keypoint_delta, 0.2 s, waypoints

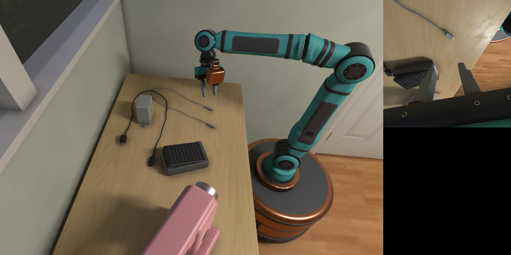R 122 696 820, 14 89 -43, 95 0 31, 40. Base. Camera 879, 4 75 66, 100 -6 0

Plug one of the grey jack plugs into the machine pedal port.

R482550491555491485534491523 B500500500
